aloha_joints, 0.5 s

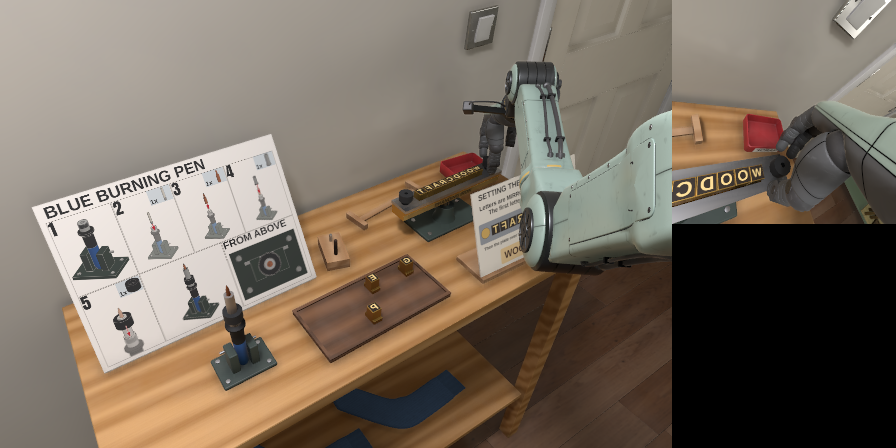R joints 23 35 70 -1 -67 2, 758 -267 941, 1 0 -100, 91 -41 1, 44, tips 18 25 148, 31 88 150, 8 88 150, -13 49 76. Torso joints 716. Base. Camera -63 294 1532, 75 -19 -63, -26 -96 -2
[0.398, 0.611, 1.217, -0.014, -1.176, 0.026, 0.38, 0.018, 0.025, 0.148, 0.031, 0.088, 0.150, 0.008, 0.088, 0.150, -0.013, 0.049, 0.076, 0.716, 0.000, 0.000, 0.000]

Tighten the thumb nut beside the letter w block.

[0.410, 0.578, 1.384, 0.027, -1.314, -0.041, 0.37, 0.019, 0.025, 0.148, 0.031, 0.087, 0.150, 0.008, 0.087, 0.150, -0.013, 0.048, 0.079, 0.716, 0.000, 0.000, 0.000]
